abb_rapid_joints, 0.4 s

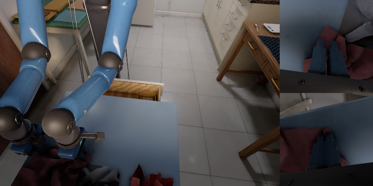R joints -17 42 56 0 -98 -71, 646 -41 132, 0 0 -100, -100 3 0, 2. L joints -9 39 67 0 -104 -80, 651 121 156, 3 0 -100, 100 1 3, 10. Torso joints 604. Base. Camera 812 340 727, -65 -5 -76, -12 99 3
T_ROB_R: MoveAbsJ [-17.2,42.5,56.1,-0.1,-98.4,-71.2], vmax, fine, tool0;
T_ROB_R: g_MoveTo 2.2;
T_ROB_L: MoveAbsJ [-9.5,39.0,66.6,-0.2,-104.1,-80.2], vmax, fine, tool0;
T_ROB_L: g_MoveTo 9.7;
Set_torso [604.3];
Set_base [0.0,0.0,0.0];

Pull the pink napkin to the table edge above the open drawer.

T_ROB_R: MoveAbsJ [-17.1,42.5,55.4,0.0,-98.0,-71.2], vmax, fine, tool0;
T_ROB_R: g_MoveTo 3.1;
T_ROB_L: MoveAbsJ [-9.0,37.6,67.3,-0.4,-102.1,-80.7], vmax, fine, tool0;
T_ROB_L: g_MoveTo 9.0;
Set_base [-0.1,0.1,0.0];
